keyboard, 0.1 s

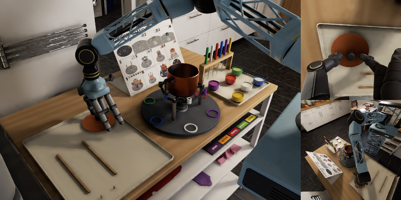R -218 676 864, 3 100 -4, 68 -4 -73, 46, tips 0 -36 176, 30 123 158, 0 34 178, -30 124 158. Camera 727, 0 57 82, 100 0 0

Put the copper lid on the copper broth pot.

> f1
